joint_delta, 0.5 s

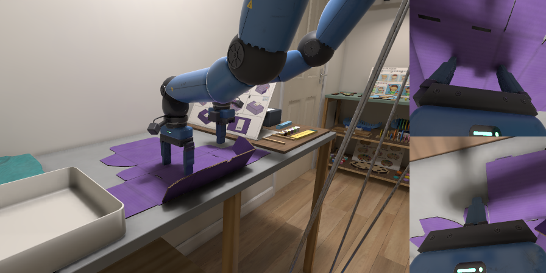R joints -10 24 54 0 -79 -80, 557 -131 27, 0 0 -100, -100 1 0, 0. L joints -12 14 67 0 -81 -79, 504 126 15, 0 0 -100, 100 -1 0, 93. Torso joints 820. Base. Camera -54 569 311, 68 -68 -28, -71 -71 0

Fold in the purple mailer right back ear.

R505527434497540496501 L500499483500518499501 B500500500
